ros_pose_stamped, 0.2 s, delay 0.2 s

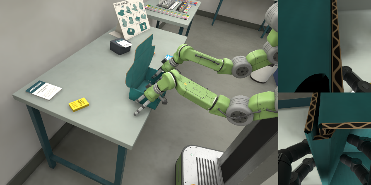R 555 -240 836, 47 -15 -87, 28 96 -1, 36, tips 18 -9 146, 18 43 147, -18 34 146, -18 -10 145. L 620 -8 814, 48 -19 -85, 32 95 -3, 126, tips 18 101 130, 18 -107 124, -18 -4 145, -18 16 142. Base. Camera 597 739 1506, 4 -76 -65, -98 -17 13
right_pose: {position: {x: 0.5551, y: -0.2401, z: 0.8359}, orientation: {x: 0.134, y: 0.958, z: -0.041, w: 0.251}}
right_gripper: {position: 0.0361}
right_thumb: {thumb_x: 0.0183, thumb_y: -0.0092, thumb_z: 0.1456}
right_index: {index_x: 0.0184, index_y: 0.0429, index_z: 0.1467}
right_middle: {middle_x: -0.0184, middle_y: 0.0339, middle_z: 0.1456}
right_ring: {ring_x: -0.0184, ring_y: -0.0096, ring_z: 0.1454}
left_pose: {position: {x: 0.6200, y: -0.0079, z: 0.8136}, orientation: {x: 0.152, y: 0.951, z: -0.059, w: 0.264}}
left_gripper: {position: 0.1261}
left_thumb: {thumb_x: 0.0184, thumb_y: 0.1014, thumb_z: 0.1303}
left_index: {index_x: 0.0184, index_y: -0.1074, index_z: 0.1244}
left_middle: {middle_x: -0.0184, middle_y: -0.0041, middle_z: 0.1446}
left_ring: {ring_x: -0.0184, ring_y: 0.0158, ring_z: 0.1417}
base: {forward: 0.0000, left: 0.0000, turn_left: 0.000}

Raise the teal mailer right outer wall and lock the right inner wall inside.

right_pose: {position: {x: 0.5576, y: -0.2388, z: 0.8349}, orientation: {x: 0.133, y: 0.958, z: -0.039, w: 0.251}}
right_gripper: {position: 0.0000}
right_thumb: {thumb_x: 0.0182, thumb_y: 0.0178, thumb_z: 0.1293}
right_index: {index_x: 0.0184, index_y: 0.0066, index_z: 0.1385}
right_middle: {middle_x: -0.0184, middle_y: -0.0012, middle_z: 0.1349}
right_ring: {ring_x: -0.0184, ring_y: 0.0265, ring_z: 0.1201}
left_pose: {position: {x: 0.6168, y: -0.0084, z: 0.7909}, orientation: {x: 0.149, y: 0.948, z: -0.057, w: 0.274}}
left_index: {index_x: 0.0184, index_y: -0.1072, index_z: 0.1246}
left_middle: {middle_x: -0.0184, middle_y: 0.0073, middle_z: 0.1395}
left_ring: {ring_x: -0.0184, ring_y: 0.0027, ring_z: 0.1377}
base: {forward: 0.0000, left: -0.0001, turn_left: 0.000}
